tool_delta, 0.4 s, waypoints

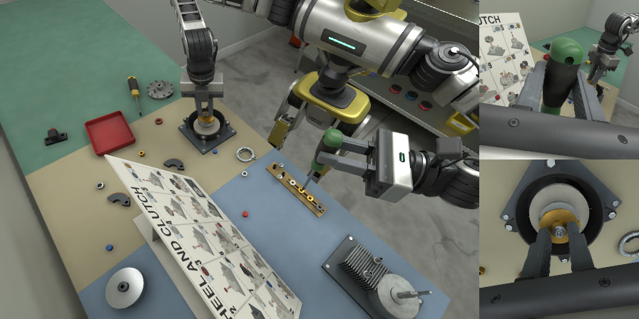R -79 502 506, 0 100 0, 100 0 4, 20. L 165 313 235, -94 6 33, 33 0 94, 31. Base. Camera 594, 4 83 56, 100 -5 0

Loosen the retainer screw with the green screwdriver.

R500500499500500576500 L500500500500500500469 B500500500
